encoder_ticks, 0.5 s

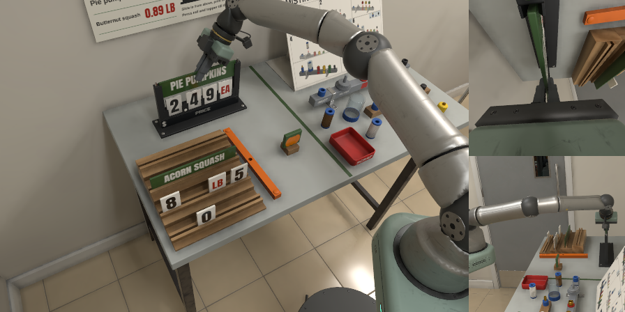R joints 65 76 64 43 -29 71 -73, 637 -435 160, 45 36 -82, -62 78 0, 4. Torso joints 590. Camera 416 369 807, 8 -63 -77, -98 -17 4
2784,2915,2782,2533,1724,2855,1219,4,590

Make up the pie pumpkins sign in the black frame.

2785,2920,2779,2536,1723,2848,1216,0,590
